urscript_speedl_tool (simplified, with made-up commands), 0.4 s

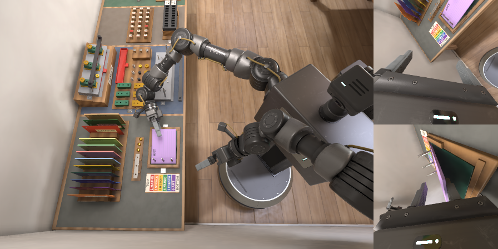R -164 1000 366, 34 32 -89, 1 94 34, 44. L 59 778 176, -60 78 -15, 68 61 41, 110. Base. Camera 1063, -3 92 38, 100 3 0

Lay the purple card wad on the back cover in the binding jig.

right: speedl(in_tool([-0.001, 0.002, -0.002, 0.00, -0.01, 0.00]), a=5)
right: rq_move(81)
left: speedl(in_tool([0.000, 0.000, 0.000, 0.00, 0.00, 0.00]), a=5)
left: rq_move(0)
set_base([0.000, 0.000, 0.000])
